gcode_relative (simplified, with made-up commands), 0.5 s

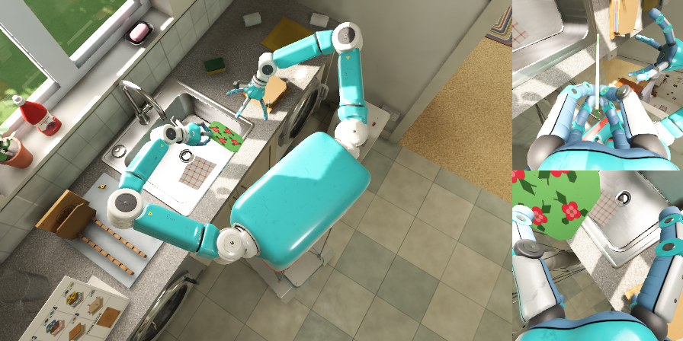R 443 -152 209, 3 54 -84, 32 -81 -50, 126, tips 0 -93 110, 91 0 111, 0 92 111, -92 0 111. L 434 45 257, -9 -69 -72, 70 -56 44, 3, tips 0 8 122, 9 0 122, 0 -9 122, -8 0 123. Base. Camera -151 296 1438, 28 -22 -93, -68 -73 -3

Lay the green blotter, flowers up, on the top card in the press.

T1 G91 G1 X-32.4 Y92.1 Z33.8 A12.4 B-2.9 C4.9 S126.1
T2 G91 G1 X0.3 Y-0.5 Z0.5 A0.0 B0.0 C0.0 S0.0
T2 M100 (thumb) 0.0 1.3 0.8
T2 M100 (index) 0.5 1.0 0.6
T2 M100 (ring) 0.5 1.0 -0.5
